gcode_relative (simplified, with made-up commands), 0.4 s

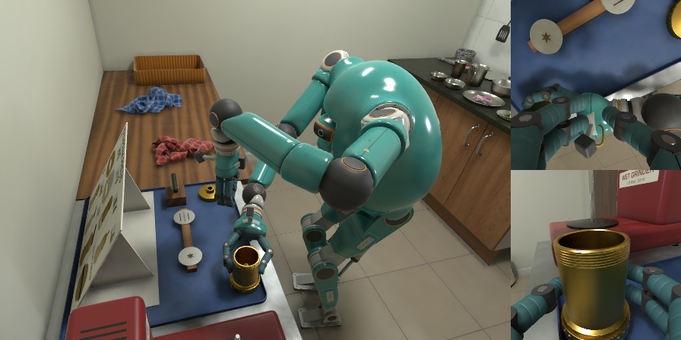R 416 426 57, 13 98 -16, 99 -13 1, 57, tips 0 -39 145, 12 35 146, -12 35 146. L 458 294 167, -5 2 -100, -31 -95 0, 13, tips 0 15 145, 12 -15 147, -12 -14 147. Camera 463 943 737, -8 -80 -59, -100 5 7

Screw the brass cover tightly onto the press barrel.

T1 G91 G1 X0.0 Y0.0 Z0.0 A0.0 B0.0 C0.0 S42.1
T2 G91 G1 X27.0 Y-80.7 Z-27.0 A-0.4 B-0.3 C3.5 S12.2
